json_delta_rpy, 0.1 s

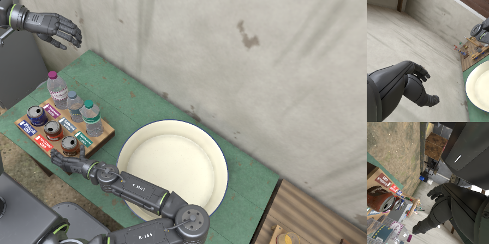R 297 58 234, 51 80 -33, -84 54 1, 75, tips 13 -5 105, 18 83 105, 3 83 106, -11 83 102, -23 83 88. L 473 151 540, 43 -45 -79, -27 77 -58, 45, tips 13 -10 104, 17 -69 105, 3 -68 105, -10 -68 102, -23 -70 92. Base. Camera 137 -333 1119, 49 14 -86, 54 -82 18

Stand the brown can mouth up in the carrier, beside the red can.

{"done": true}
